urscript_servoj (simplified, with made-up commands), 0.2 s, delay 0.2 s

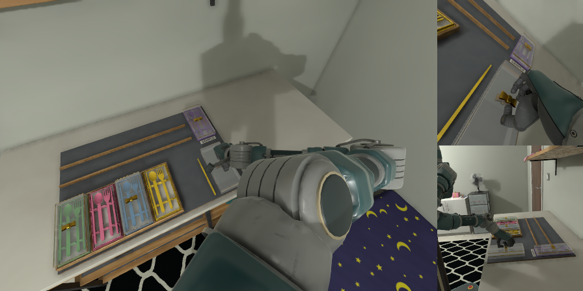R joints -51 50 13 126 7 -53 66, 292 -378 50, 0 1 -100, 87 -50 0, 15, tips 17 26 106, 17 69 107, 6 43 74, -10 40 66, -22 39 60. Torso joints 799. Base. Head -56 55. Camera 90 -65 715, 32 -47 -82, -83 -56 0
servoj([-0.8827, 0.8707, 0.2230, 2.1930, 0.1285, -0.9279, 1.1558])
rq_move(215)
set_thumb([0.017, 0.026, 0.106])
set_index([0.017, 0.069, 0.107])
set_middle([0.006, 0.043, 0.074])
set_ring([-0.010, 0.040, 0.066])
set_little([-0.022, 0.039, 0.060])
set_torso([0.799])
set_base([0.000, 0.000, 0.0000])
set_head([-0.9719, 0.9600])

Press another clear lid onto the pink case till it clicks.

servoj([-0.8672, 0.8602, 0.2044, 2.1735, 0.1162, -0.9159, 1.1534])
set_thumb([0.017, 0.025, 0.106])
set_ring([-0.010, 0.040, 0.065])
set_little([-0.021, 0.039, 0.059])
set_base([0.000, 0.000, 0.0002])
set_head([-0.9697, 0.9600])
